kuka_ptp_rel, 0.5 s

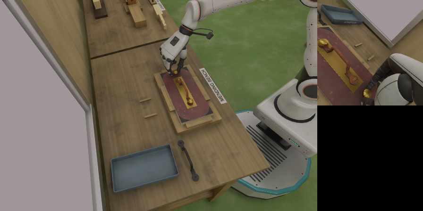R joints 68 20 99 26 63 -108, 390 -478 69, -1 0 -100, 100 -2 -1, 10, tips 21 44 177, 22 86 178, 10 64 89, -15 61 80, -31 60 72. Torso joints 387. Base. Camera 808 81 754, -27 -51 -81, -82 56 -8

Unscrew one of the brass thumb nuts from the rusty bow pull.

PTP_REL {A1 -0.39, A2 -2.46, A3 -0.79, A4 -2.29, A5 2.38, A6 2.70}
GRIP(18.1)
SET_thumb({thumb_x -0.3, thumb_y -9.4, thumb_z 0.3})
SET_index({index_x -1.1, index_y 9.8, index_z 0.0})
SET_middle({middle_x 0.1, middle_y -1.1, middle_z 3.0})
SET_ring({ring_x 0.3, ring_y -1.0, ring_z 2.0})
SET_little({little_x -0.6, little_y -0.9, little_z 2.1})
